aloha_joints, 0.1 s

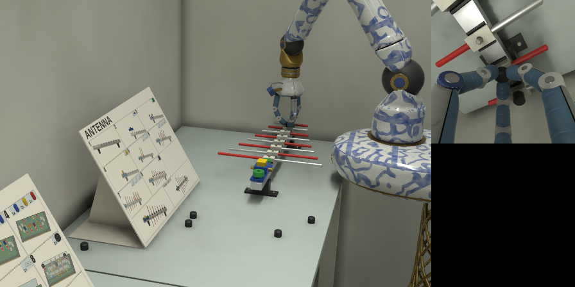R joints 9 27 -24 121 18 36 16, 398 -187 91, -1 0 -100, 49 -87 -1, 12, tips 0 -15 146, 11 6 145, -11 7 146. Torso joints 593. Base. Camera 80 1830 713, 25 -91 -33, -96 -27 2
[0.154, 0.478, -0.413, 2.106, 0.318, 0.626, 0.271, 0.08, 0.000, -0.015, 0.146, 0.011, 0.006, 0.145, -0.011, 0.007, 0.146, 0.593, 0.000, 0.000, 0.000]

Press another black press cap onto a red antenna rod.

[0.153, 0.471, -0.417, 2.105, 0.314, 0.631, 0.273, 0.08, 0.000, -0.016, 0.146, 0.012, 0.006, 0.145, -0.012, 0.007, 0.146, 0.593, 0.000, 0.000, 0.000]
